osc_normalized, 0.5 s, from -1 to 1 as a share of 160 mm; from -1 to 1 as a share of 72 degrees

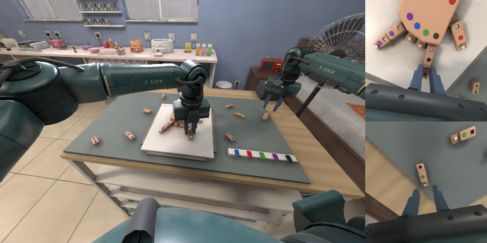R 482 -516 58, 1 1 -100, 77 63 1, 30. L 428 -124 49, 0 0 -100, -8 -100 0, 16. Base. Head -14 41. Camera 111 -20 382, 74 -18 -65, -23 -97 0

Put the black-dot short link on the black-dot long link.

[-0.023, 0.023, -0.128, 0.000, 0.000, 0.000, 0.45, 0.000, 0.001, -0.099, 0.004, 0.012, 0.000, 0.99, 0.000, 0.000, 0.000, 0.000, 0.000]
